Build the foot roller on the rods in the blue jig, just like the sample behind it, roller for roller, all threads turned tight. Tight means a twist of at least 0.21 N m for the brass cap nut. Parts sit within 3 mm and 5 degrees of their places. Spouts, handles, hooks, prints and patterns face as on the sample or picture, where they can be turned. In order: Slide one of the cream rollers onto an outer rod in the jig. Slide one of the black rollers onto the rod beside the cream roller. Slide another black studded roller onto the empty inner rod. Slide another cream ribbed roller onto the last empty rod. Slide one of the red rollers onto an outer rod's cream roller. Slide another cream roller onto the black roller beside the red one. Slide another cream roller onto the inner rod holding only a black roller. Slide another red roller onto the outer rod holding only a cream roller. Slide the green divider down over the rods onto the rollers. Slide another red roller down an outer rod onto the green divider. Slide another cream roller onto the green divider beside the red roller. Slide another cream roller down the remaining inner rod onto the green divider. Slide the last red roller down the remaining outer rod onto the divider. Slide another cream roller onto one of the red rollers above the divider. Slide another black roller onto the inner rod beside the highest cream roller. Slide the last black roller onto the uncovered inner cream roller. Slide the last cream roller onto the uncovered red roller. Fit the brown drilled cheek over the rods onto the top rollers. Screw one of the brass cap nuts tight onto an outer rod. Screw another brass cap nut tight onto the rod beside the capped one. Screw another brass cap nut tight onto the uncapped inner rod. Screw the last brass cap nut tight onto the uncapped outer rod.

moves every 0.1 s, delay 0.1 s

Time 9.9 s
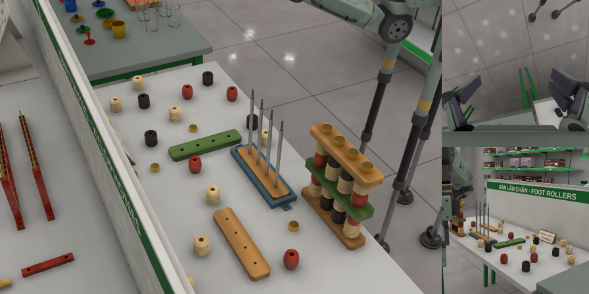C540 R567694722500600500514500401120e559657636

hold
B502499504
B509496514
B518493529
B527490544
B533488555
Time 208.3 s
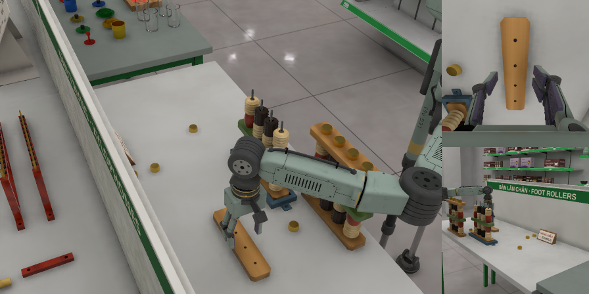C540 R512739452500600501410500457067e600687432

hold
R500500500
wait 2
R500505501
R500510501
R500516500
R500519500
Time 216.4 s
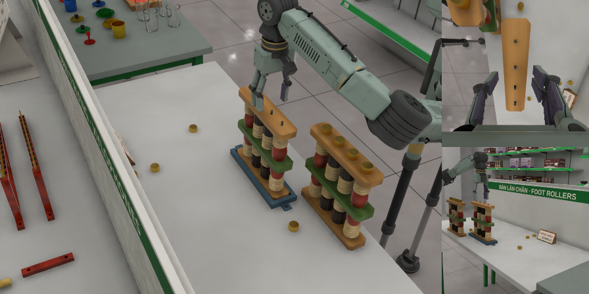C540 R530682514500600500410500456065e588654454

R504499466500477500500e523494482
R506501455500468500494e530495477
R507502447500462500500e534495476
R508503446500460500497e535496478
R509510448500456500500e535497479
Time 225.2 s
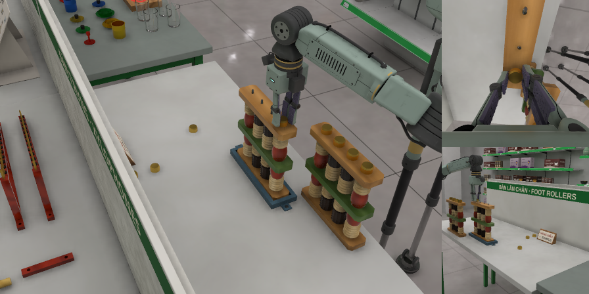C540 R536687501500600501584500554026e604649444

hold
hold
hold
R500498500500509500500
R500498500500521500500
R500498500500536500500
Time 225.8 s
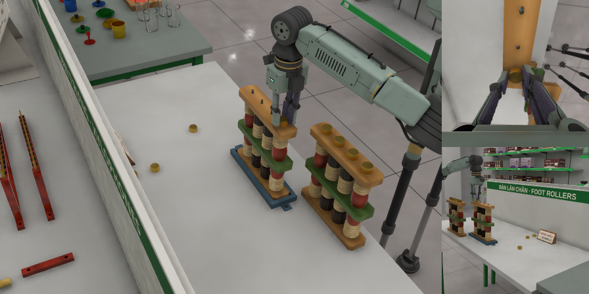C540 R536687501500600500589500546026e603649444

R500498500500548500500e489517497
R500498500500555500500
R500498500500557500500
R501498500500556501500e496507499
R501498500500556501500e499502499
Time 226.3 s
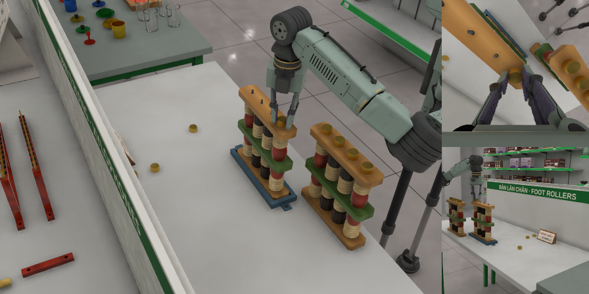C540 R536687501500600500591500458026e597659443

R501498499500556500500e501498500
R500498499500557500500e498502500
R500498499500555500500e501499500
R500498499500556501500e501499500
R500498499500556501500e502497500
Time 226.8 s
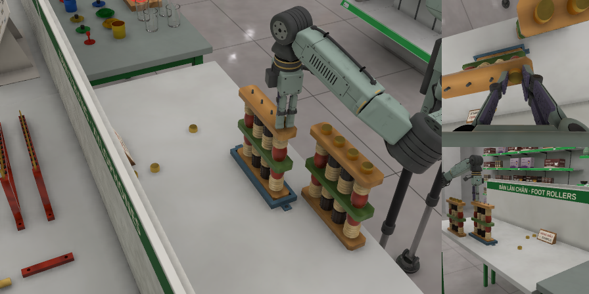C540 R536687501500600500510500401026e597660443

R501498499500556500500e500500500
R500498499500557500500e500499500
R500498499500557500500e502497500
R500498499500556500500e501499500
R501498499500557501500e501499500
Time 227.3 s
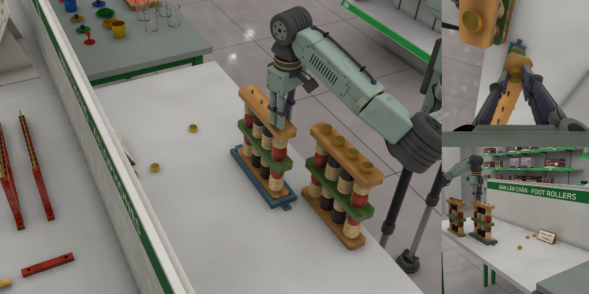C540 R536687501500600500415501448026e597660443

R500498499500557501500e500501500
R500498499500556501500e502496500
R500498499500555501500e499500500
R500498500500557501500e501498500
R500498500500557501500e499502500
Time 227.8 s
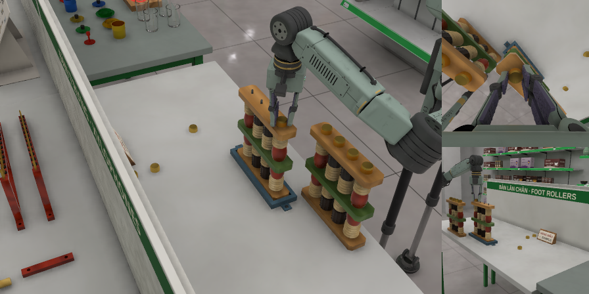C540 R536687500500600501407500537026e597660442

R500498500500557501500e501498500
R500498500500556501500e501499500
R500498500500556501500e502497500
R500498500500556501500e499501500
R500498500500555500500e500499500
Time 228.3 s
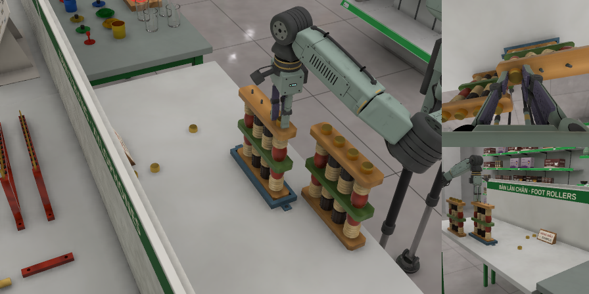C540 R536687500500600500494500600026e597660443

R500498500500551500500e498503500
R500499500500538500510
R500498500500514500506
R500498500500489500500e504494500
R501500500500466500500
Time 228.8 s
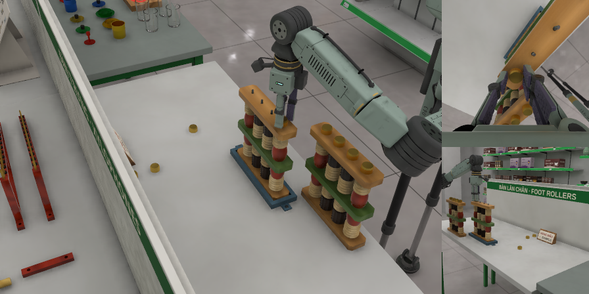C540 R536687500500600500543500590032e595662443

R501501500500452500500e512482501
R500501500500446500500
R500499500500444500500e513478504
R500500500500444500500e509485503
R500500500500444500500e505492501
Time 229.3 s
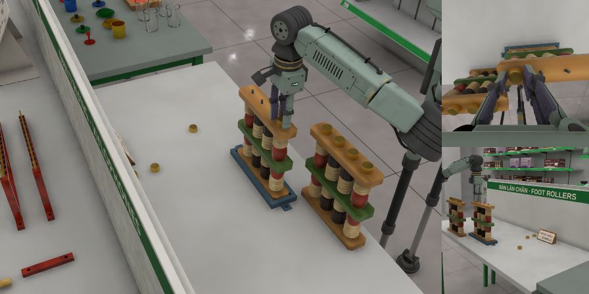C540 R536687500500600500456500590032e601653444

R500500500500443500500e500501499
R500500500500443500500e500500500
R500500500500445500500e500500500
R500500500500444500500e500501500
R500500500500444500500e501499500
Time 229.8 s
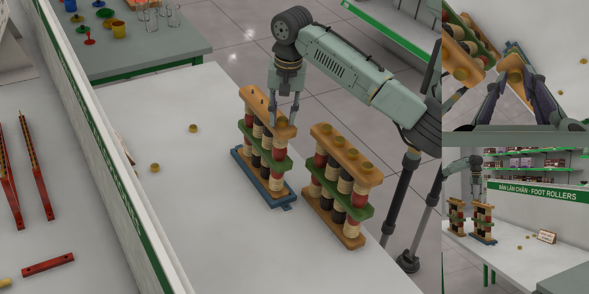C540 R536687500500600500400500509032e602651444

R500500500500443500500e499501500
R500499500500445500500e500500500
R500500500500445500500e500501500
R500500500500443500500e499501500
R500500500501443500500e501499500
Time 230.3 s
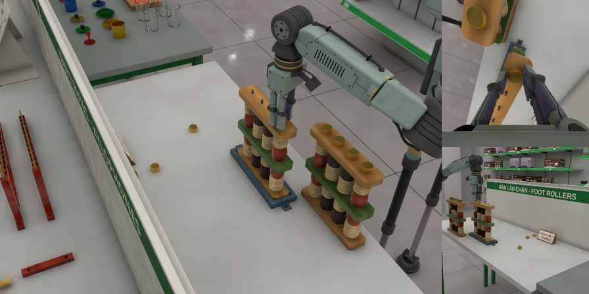C540 R536687500500600500441500419032e602651444

R500500500501444500500e500501499
R500500500500444500500e500500500
R500500500500444499500e499500500
R500500500500444499500e499501500
R500500500500444500500e501499500
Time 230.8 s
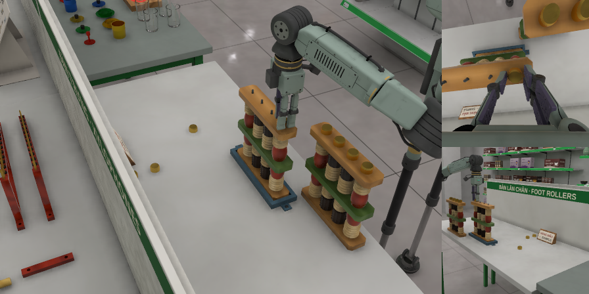C540 R536687500500600500540500408032e602651444

R500500500500444500500e500501500
R500500500500445500500e500500500
R500500500500444500500e500500500
R500500500500444500500
R500500500500446500500e502496501
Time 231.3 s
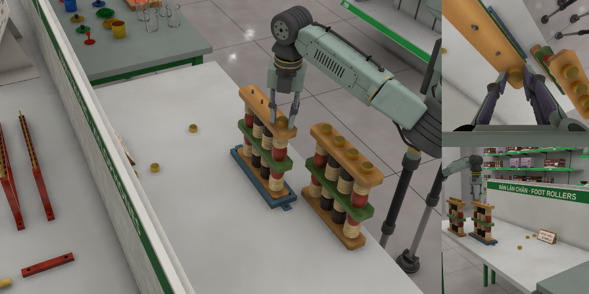C540 R536687501500600500599500487032e602651444

R500500500500451500500
R500500500500460500500
R500500500500476500500
R500499500500491500500
hold
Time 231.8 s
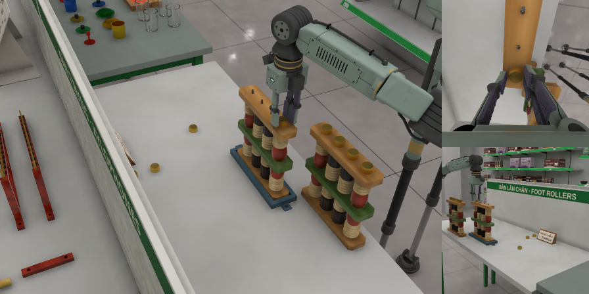C540 R536687501500600500585500552032e604647445

hold
hold
hold
R500501500
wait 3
R500500500500509500468
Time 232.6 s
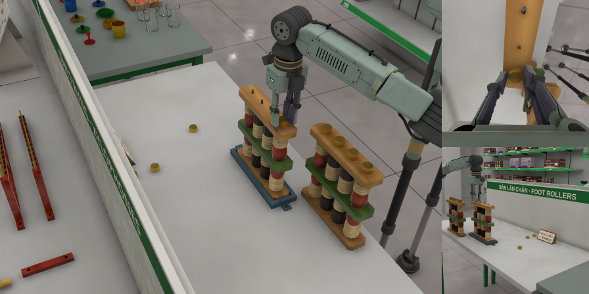C540 R536687500500600500585500552032e604647445

R500500500500520500500
R500501500500536500500
R500501500500548500500
R500501499500555500500e487522495
R500501499500557500500
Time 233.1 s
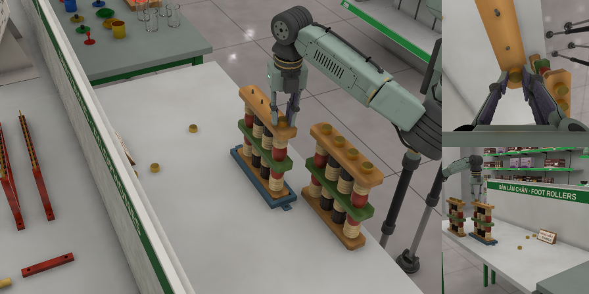C540 R536687501500600500600500507027e601653443

R500501499500556500500e491517498
R500501499500555500500e497506499
R500501499500556500500e499503499
R500501499500557500500e500500499
R500501499500555500500e502497500
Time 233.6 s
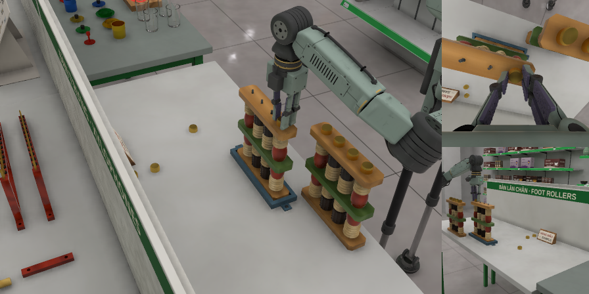C540 R536687501500600500557500418026e597660442

R500501499500555500500e501499499
R500501499500556500500e501500499
R500501499500555500500e500502499
R500501499500556500500e503498499
R500501499500556500500e500502499
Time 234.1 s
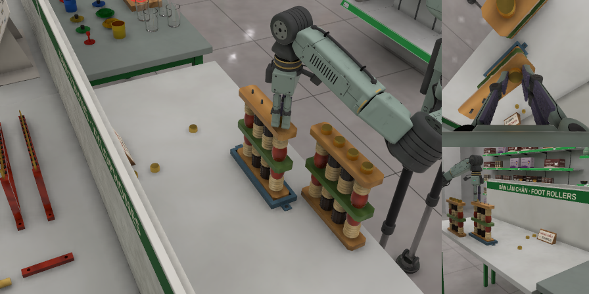C540 R536687501500600500460500408026e597660443

R500501499500555500500e502500499
R500501498500556500500e499503499
R500501498500555500500e501500499
R500501499500556500500e501500499
R500501499500556500500e502498500
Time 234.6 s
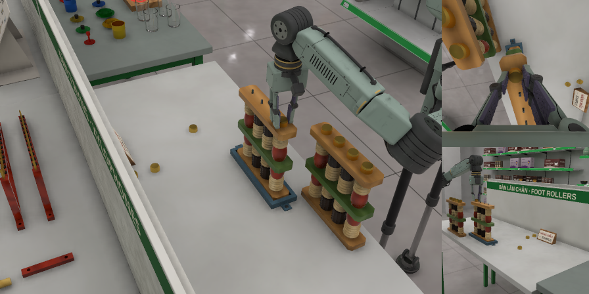C540 R536687501500600500401500487026e597660443

R500501499500556500500e500501499
R500501499500556500500e501500499
R500501499500556500500e502497500
R499501499500556500500e501500500
R499501499500555500500e500501499
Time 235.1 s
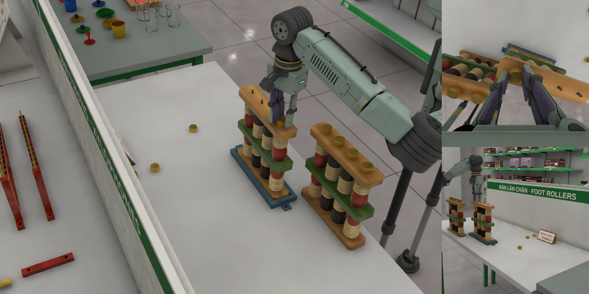C540 R536687501500600500438500578026e597659443

R500501499500555500500e499503499
R500501499500554500500e495509499
R500501499500550500500e498504499
R499501499500540500510e501499500
R500501500500515500506
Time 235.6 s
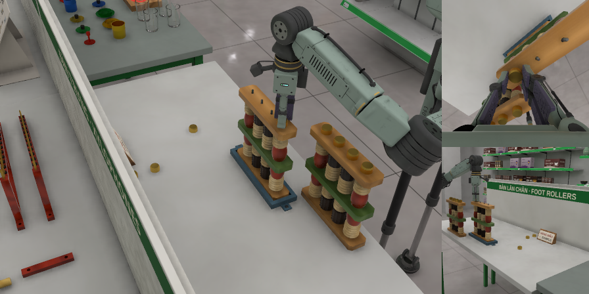C540 R536687500500600500530500595026e596661442

R500500500500489500500
R500499500500466500500e508486501
R500499500500451500500e512480502
R500500500500445500500e514478503
R500500500500445500500
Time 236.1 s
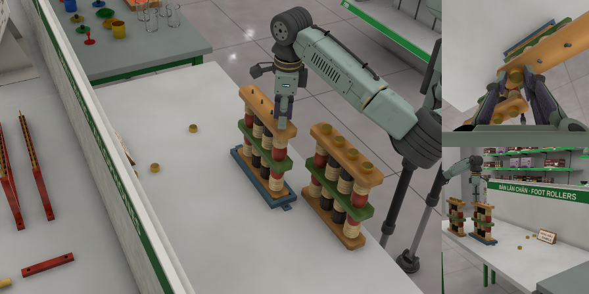C540 R536687500500600500503500600032e599656443

R500500500500443500500e506491501
R500500500500445500500e500500499
R500500500500444500500e501500499
R500500500500443500500e500502499
R500500500500445500500e500500500
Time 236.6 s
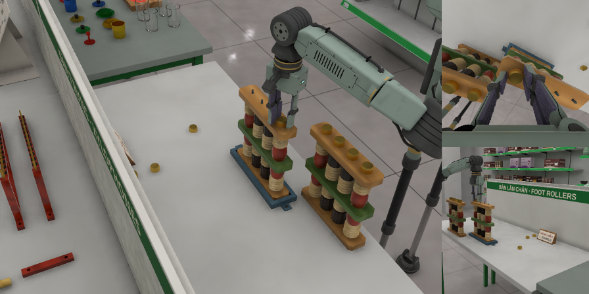C540 R536687500500600500416500554032e602651444

R500500500500444500500e500501500
R500500500500444500500e499501500
R500500500500443500500e501499500
R500500500500443500500e499501500
R500500500500444500500e500500500
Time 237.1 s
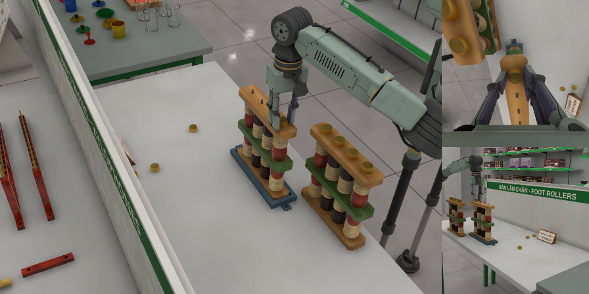C540 R536687500500600500410500457032e602651444

R500500500500444500500e500500500
R500500500500444500500e499501500
R500500500500444500500e500500500
R500500500500443500500e499501500
R500500500500445500500e500499500
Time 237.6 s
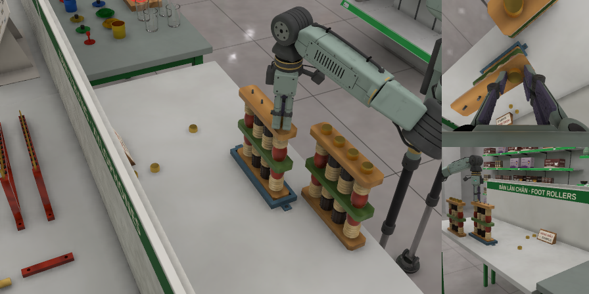C540 R536687500500600500491500400032e602651444

R500500500501445500500e500500500
R500500500501444500500e499501500
R500500500500444500500e500499500
R500500500500444500500e499501500
R500500500500444500500e500500500
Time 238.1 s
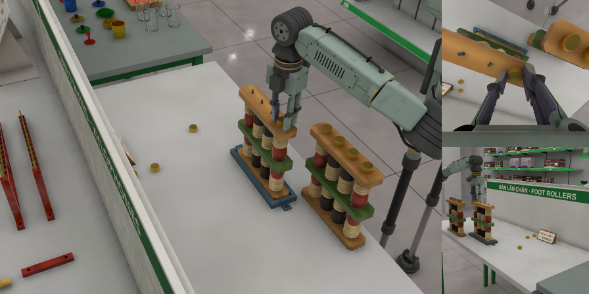C540 R536687500500600500586500449032e602651444

R500500500500445500500e500500500
R500500500500446500500
R500500500500451500500
R500500500500459500500
R500500500501476500500
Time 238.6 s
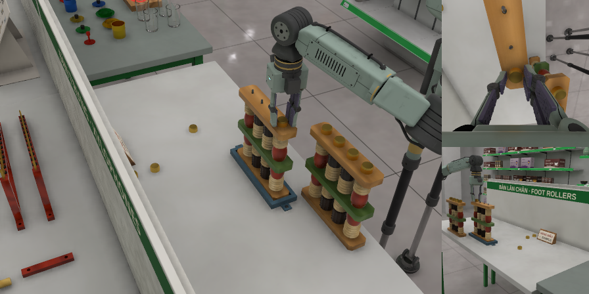C540 R536687500500600500594500534032e604648444

R500500500
R500500500500499500500
hold
R500500500500502500468
R500500500500509500500
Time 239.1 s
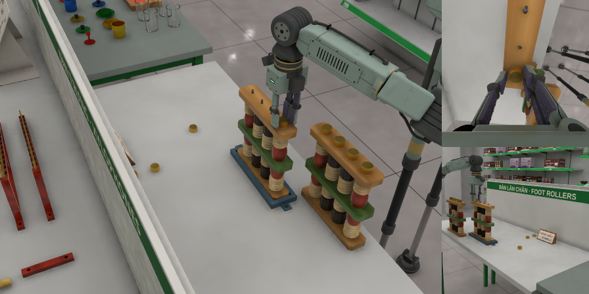C540 R536687500500600500584500554032e605646445

R500500500500520500500
R500500500500535500500e492513496
R500500500500548500500
R500500500500555500500
R500500500500555500500e487521497
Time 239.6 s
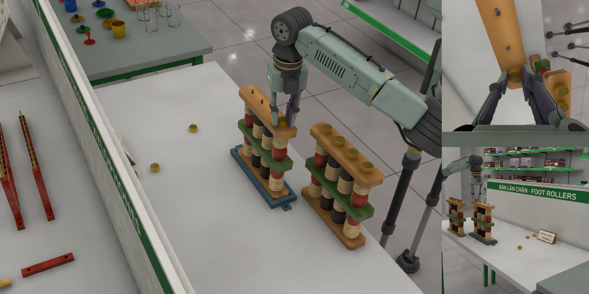C540 R536687500500600500600500507026e602652443

R500500500500555500500
R500500500500556500500e494510499
R500500500500556500500e498504499
R501500499500556500500e502497500
R501500499500557500500e500502499
